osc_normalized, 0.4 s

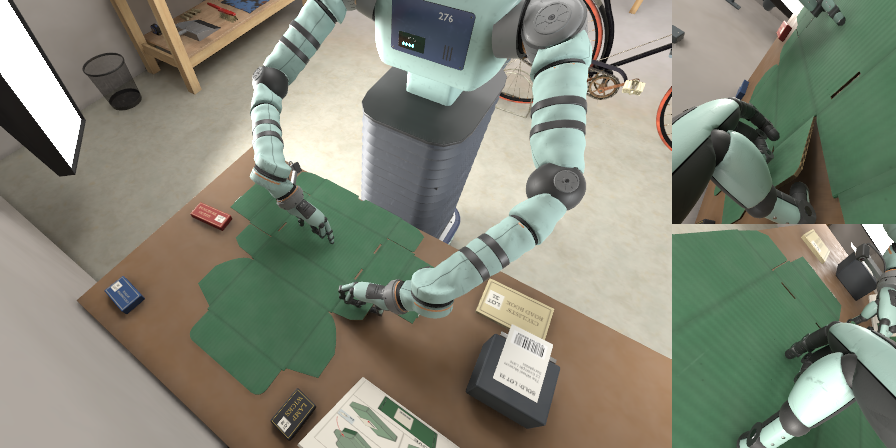R 503 -44 12, 0 1 -100, 1 100 1, 58, tips 13 -10 103, 13 85 105, 5 37 63. L 608 147 12, 20 -18 -96, -26 94 -23, 32, tips 13 -9 91, 13 -70 91, 5 -37 62. Base. Camera 850 299 761, -44 -35 -83, -57 82 -5

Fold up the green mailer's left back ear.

[0.000, 0.000, 0.000, 0.000, 0.000, 0.000, -0.06, 0.000, 0.000, 0.000, 0.000, 0.000, 0.000, 0.000, 0.000, 0.000, -0.004, -0.397, 0.270, 0.000, 0.000, 0.000, 0.21, 0.000, 0.000, 0.000, 0.000, 0.000, 0.000, 0.000, 0.000, 0.000, 0.000, 0.000, 0.000]
